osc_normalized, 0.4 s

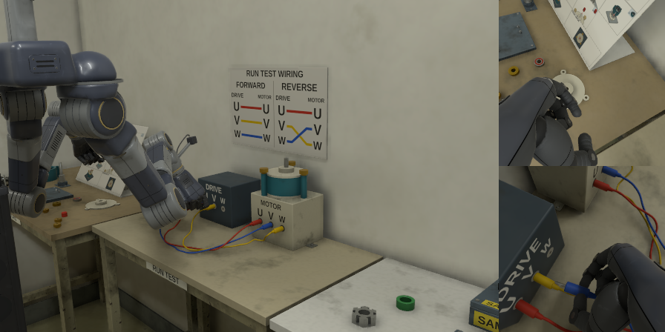R 508 43 838, 40 40 -82, 13 -92 -38, 2, tips 18 34 106, 19 57 108, 7 46 62, -10 43 55, -22 42 51. L 388 398 949, 51 -38 -77, -17 -92 35, 13, tips 17 -27 106, 17 -67 108, 6 -44 74, -10 -40 66, -21 -39 60. Base. Camera -358 -1161 1299, 65 72 -22, 74 -68 -3

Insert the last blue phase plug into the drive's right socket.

[0.121, -0.168, -0.152, 0.126, 0.074, -0.266, 0.99, 0.000, 0.000, 0.000, 0.000, 0.000, 0.000, 0.000, -0.001, 0.008, 0.000, 0.000, 0.000, 0.000, 0.000, 0.000, 0.000, 0.000, 0.000, 0.000, 0.000, 0.000, 0.73, 0.000, 0.000, 0.000, 0.000, 0.000, 0.000, 0.000, 0.000, 0.000, 0.000, 0.000, 0.000, 0.000, 0.000, 0.000, 0.000, 0.000, 0.000]
